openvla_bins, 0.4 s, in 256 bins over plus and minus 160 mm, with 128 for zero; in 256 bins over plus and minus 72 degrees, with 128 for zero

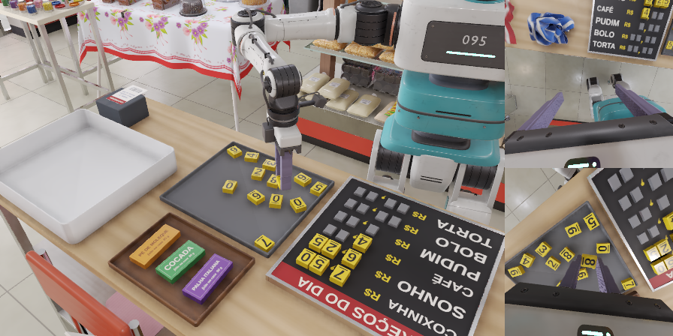R 75 26 1028, 5 78 62, 19 60 -77, 35. L 595 -152 829, 5 79 61, -93 -19 31, 128. Base. Camera 1573, -5 -79 -61

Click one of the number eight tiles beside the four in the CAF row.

182 164 78 130 164 156 50 128 128 128 128 128 128 255 128 128 128
